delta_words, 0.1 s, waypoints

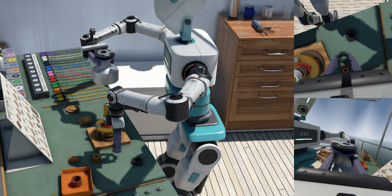R -183 809 1750, 46 2 -89, -89 0 -46, 58. L -109 1057 1415, 0 100 0, 20 0 -98, 42. Base. Camera 1116, 1 50 87, 100 -2 0

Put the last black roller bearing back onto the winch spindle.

R right 1 up 2 away 1 close 10 L up 29 tipaway 0 close 10 B499500500
